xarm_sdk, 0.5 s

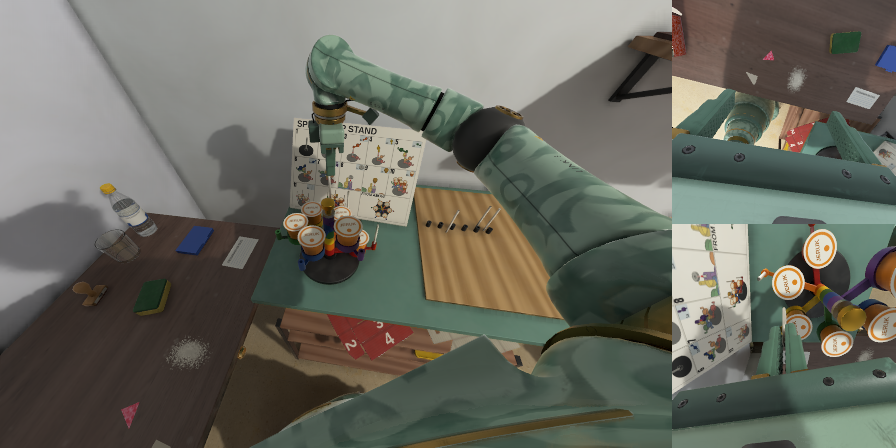R 566 -183 256, -1 1 -100, -97 26 1, 5. L 361 386 347, 0 0 -100, 89 -45 0, 110. Base. Camera 124 -28 577, 62 -24 -75, -36 -93 0
right.set_servo_cartesian([565.6, -183.2, 256.5, 179.2, 0.6, -105.1])
right.set_gripper_position(42)
left.set_servo_cartesian([360.9, 386.5, 346.7, 179.8, 0.0, 63.0])
left.set_gripper_position(850)
base.move(0.0, 0.0, 0.0)

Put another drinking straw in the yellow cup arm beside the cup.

right.set_servo_cartesian([611.5, -116.5, 220.5, 179.6, 0.8, -105.3])
right.set_gripper_position(59)
left.set_servo_cartesian([360.9, 386.7, 346.6, 179.8, 0.0, 63.0])
